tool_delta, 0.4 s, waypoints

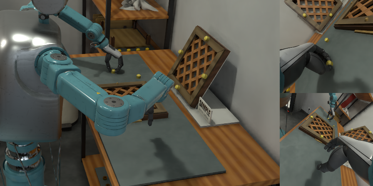R 99 830 1331, 0 100 0, -5 0 100, 60, tips 15 9 124, 24 84 125, 6 84 125. L -65 936 1934, 0 100 0, -100 0 -5, 14, tips 15 -31 124, 24 -61 125, 6 -61 125. Base. Camera 965, 4 48 88, 100 -8 0

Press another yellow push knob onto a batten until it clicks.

R500500500500500500501t500500500i500500500m500500500 L501500464500500500486t501489497i499507498m500504499 B500500500
